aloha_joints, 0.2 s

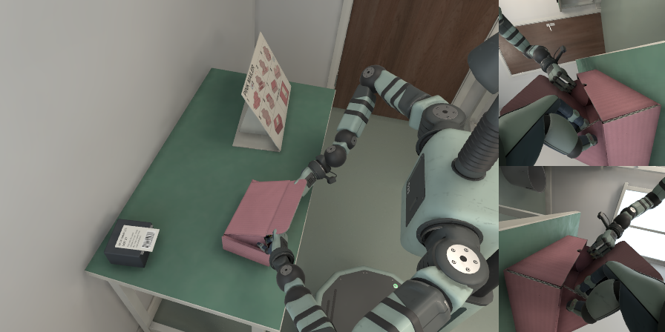R joints 81 56 56 129 -20 27 -170, 455 -80 880, 79 9 -60, 1 99 16, 0, tips 11 21 104, 17 32 101, 4 32 102, -11 38 102. L joints 92 58 48 119 -14 3 -165, 475 98 879, 75 -27 -60, 21 96 -17, 0, tips 11 -21 104, 17 -31 101, 4 -31 101, -10 -38 103. Torso joints 724. Base. Camera 364 620 1830, 18 -62 -76, -96 -28 0
[1.603, 1.006, 0.842, 2.078, -0.250, 0.051, -2.885, 0.00, 0.011, -0.021, 0.104, 0.017, -0.031, 0.101, 0.004, -0.031, 0.101, -0.010, -0.038, 0.103, 1.409, 0.983, 0.978, 2.249, -0.344, 0.472, -2.971, 0.00, 0.011, 0.021, 0.104, 0.017, 0.032, 0.101, 0.004, 0.032, 0.102, -0.011, 0.038, 0.102, 0.724, 0.000, 0.000, 0.000]

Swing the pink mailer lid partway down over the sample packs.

[1.608, 1.003, 0.842, 2.073, -0.238, 0.041, -2.865, 0.00, 0.019, -0.046, 0.095, 0.015, -0.017, 0.091, 0.005, -0.028, 0.099, -0.010, -0.038, 0.102, 1.413, 0.982, 0.978, 2.244, -0.330, 0.463, -2.944, 0.00, 0.020, 0.047, 0.095, 0.015, 0.017, 0.091, 0.005, 0.027, 0.099, -0.011, 0.038, 0.102, 0.724, 0.000, 0.000, 0.000]
